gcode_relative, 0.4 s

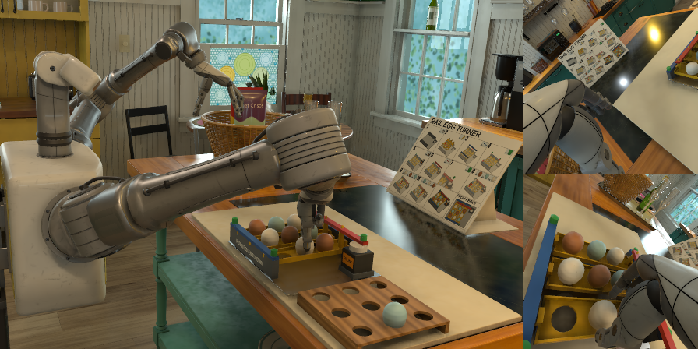R 573 -115 81, 0 0 -100, 50 87 0, 32, tips 13 17 134, 16 84 136, 7 47 80, -11 43 71. L 543 360 295, 0 0 -100, -94 34 0, 104, tips 9 10 133, 25 -112 135, 6 -113 135, -11 -113 131. Base. Camera -71 -1136 561, 44 86 -27, 89 -44 4

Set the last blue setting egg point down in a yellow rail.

T1 G91 G1 X0.6 Y-60.9 Z35.2 A0.0 B0.0 C0.0 S32.3
T2 G91 G1 X-0.3 Y0.5 Z0.0
